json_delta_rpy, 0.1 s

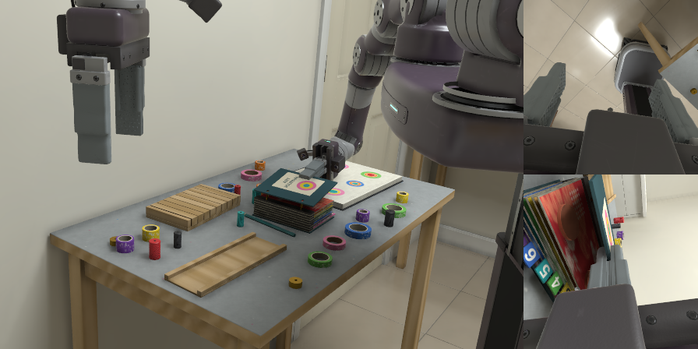R 255 -400 86, 47 86 -20, 10 17 98, 2. L 466 338 361, 0 0 -100, 0 -100 0, 94. Base. Camera 284 873 515, 6 -95 -32, -99 -8 6

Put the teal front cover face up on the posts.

{"right": {"position": {"x": 0.0, "y": -0.3, "z": -1.9}, "grip": 0.00}}
